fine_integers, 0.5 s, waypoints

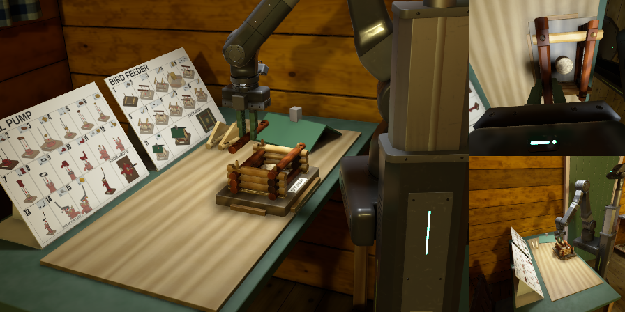R 170 356 163, 0 0 -100, -37 -93 0, 19. Base. Camera -1163 256 669, 92 10 -39, 8 -100 -6
17007,35647,16312,30860,-5873,13,1912,0,0,0

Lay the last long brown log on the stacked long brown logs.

17129,35592,14572,30764,-6180,12,1524,-8,-5,-1
